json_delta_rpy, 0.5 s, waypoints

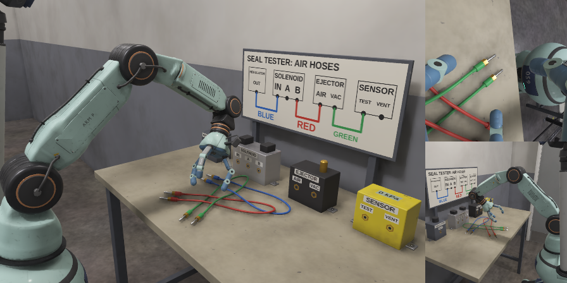R 396 -101 955, -61 -34 -71, -73 58 36, 91, tips 0 -59 147, 44 26 147, -44 26 147. Base. Camera -160 -843 1388, 59 75 -32, 79 -62 0

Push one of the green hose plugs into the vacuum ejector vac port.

{"arm": {"position": {"x": -10.1, "y": -9.5, "z": -37.9}, "rotation": {"roll": 1.3, "pitch": -1.6, "yaw": -0.1}, "grip": 0.49, "thumb": {"thumb_x": 0.0, "thumb_y": 12.7, "thumb_z": -1.0}, "index": {"index_x": -13.9, "index_y": -8.5, "index_z": -2.0}, "middle": {"middle_x": 13.9, "middle_y": -8.5, "middle_z": -2.0}}}
